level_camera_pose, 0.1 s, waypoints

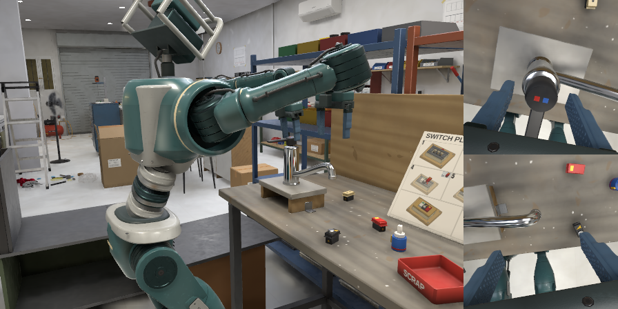R 297 149 1070, 0 100 -1, 50 -1 -87, 90. L 207 186 1284, 12 99 7, 42 2 -91, 62. Base. Camera 1232, 0 19 98, 100 3 0
R574537517500600499550499413090 L552546571512599507542502409062 B500500500

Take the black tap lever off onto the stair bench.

R574537517500600500550500413090 L552549571512599507542501409062
